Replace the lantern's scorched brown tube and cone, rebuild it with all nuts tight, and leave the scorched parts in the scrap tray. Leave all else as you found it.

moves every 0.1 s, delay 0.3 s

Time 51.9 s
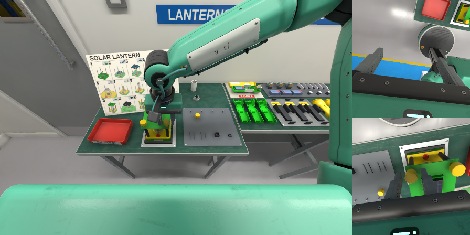C552 R491592312501600500400501509038e575499314 L385489290500600499600500500110e380477208 E500552

R501500500500443500500
R501500500500439500500
R501500499500439500500e509524514
R501500499500438500500
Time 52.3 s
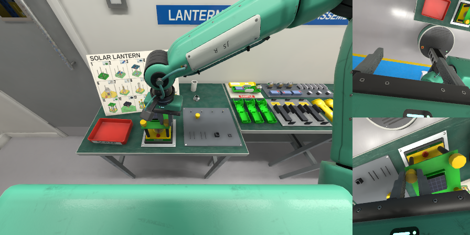C552 R491592312501600500400501495023e575500314 L385489290500600499600500500110e380477208 E500552

R500500499500438500500
R501500500500439500500e506522510
R501500500500439500500
R500500499500439500500
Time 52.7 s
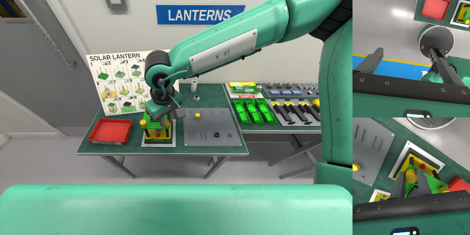C552 R491592312501600501442501419023e579510320 L385489290500600499600500500110e380478208 E500552

R500500499500439500500e503520508
R500500499500438500500
R501500499500438500500
R501500499500439500500e502517506
